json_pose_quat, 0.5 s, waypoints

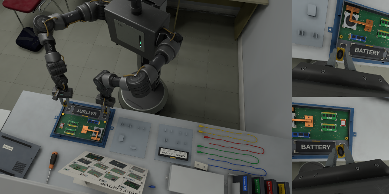R 657 -170 126, 35 5 -94, 57 -81 17, 23. L 549 71 100, 30 3 -95, 31 -95 7, 23. Base. Camera 796 532 1239, -37 -23 -90, -53 85 0
{"right": {"position": [0.657, -0.170, 0.126], "rotation": [0.032, 0.934, 0.310, 0.175], "gripper": 0.023}, "left": {"position": [0.549, 0.071, 0.100], "rotation": [0.010, 0.975, 0.163, 0.154], "gripper": 0.023}, "base": [0.000, 0.000, 0.000]}

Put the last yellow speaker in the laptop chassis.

{"right": {"position": [0.656, -0.170, 0.127], "gripper": 0.018}, "left": {"position": [0.568, 0.055, 0.056], "rotation": [-0.030, 0.969, 0.182, 0.161], "gripper": 0.018}}
